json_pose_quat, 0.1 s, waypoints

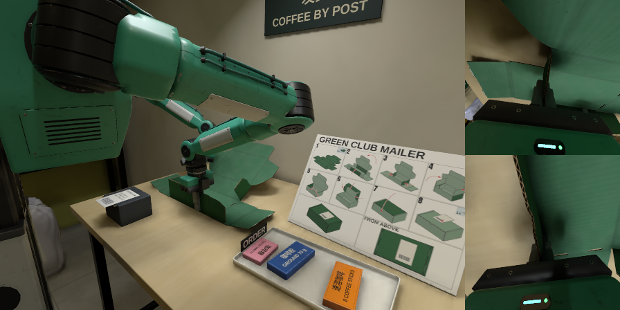R 386 71 20, 1 -1 -100, 98 20 1, 3. L 489 272 49, -32 -6 -94, 21 -98 -1, 3. Base. Camera 16 -663 436, 55 79 -27, 82 -58 -1
{"right": {"position": [0.386, 0.071, 0.020], "rotation": [0.004, 0.633, 0.774, 0.000], "gripper": 0.003}, "left": {"position": [0.489, 0.272, 0.049], "rotation": [0.013, 0.981, 0.103, -0.166], "gripper": 0.003}, "base": [0.000, 0.000, 0.000]}

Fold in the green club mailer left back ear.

{"right": {"position": [0.386, 0.070, 0.013], "rotation": [0.001, 0.635, 0.773, 0.001], "gripper": 0.000}, "left": {"position": [0.469, 0.270, 0.031], "rotation": [-0.010, 0.991, 0.104, 0.085], "gripper": 0.000}, "base": [0.001, 0.000, 0.000]}
